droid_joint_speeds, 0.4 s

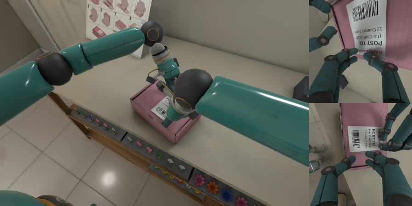R joints 121 65 -88 118 84 -63 96, 507 -76 880, 28 22 -93, 94 -26 22, 22, tips 0 -20 145, 12 19 146, -12 19 147. L joints 101 31 -53 59 98 -80 -72, 599 -55 855, -13 -53 -84, 42 73 -53, 13, tips 0 16 145, 12 -14 146, -12 -14 147. Torso joints 378. Base. Camera 248 -167 1320, 49 31 -81, 49 -87 -4

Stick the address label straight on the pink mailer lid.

[-0.32, 0.20, 0.09, -0.37, 0.30, 0.37, -0.75, 0.82, 0.000, 0.000, 0.000, 0.000, 0.000, 0.000, 0.000, 0.000, 0.000, 0.00, 0.00, 0.00, 0.00, 0.00, 0.00, 0.00, 0.80, 0.000, -0.004, 0.001, 0.000, 0.000, 0.000, 0.000, 0.000, 0.000, 0.000, 0.000, 0.000, 0.000]
